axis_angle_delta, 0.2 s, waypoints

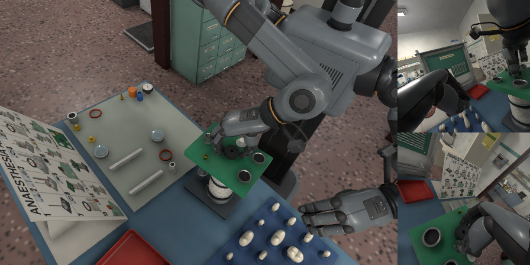R 504 -29 229, 0 0 -100, 42 -91 0, 38, tips 18 19 124, 26 73 125, 6 73 125, -13 42 58. L 529 177 235, 23 -53 -82, -84 32 -44, 0, tips 16 -38 123, 24 -49 124, 6 -50 124, -13 -51 121. Base. Camera 849 101 723, -53 -35 -77, -63 78 7

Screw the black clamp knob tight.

right position: -0.1 0.0 0.0; rotation: 0.00 0.00 1.00 22.5; gripper: 4.9; thumb: -0.1 -0.6 0.0; index: 0.1 0.6 0.0; middle: 0.0 0.5 0.0; ring: 0.0 -0.1 0.5
left position: 0.0 0.0 0.0; thumb: 0.0 -0.3 -0.1; index: 0.0 -0.3 0.0; middle: 0.0 0.0 -0.1; ring: -0.1 -0.1 0.0
base: 0.0 0.0 0.0
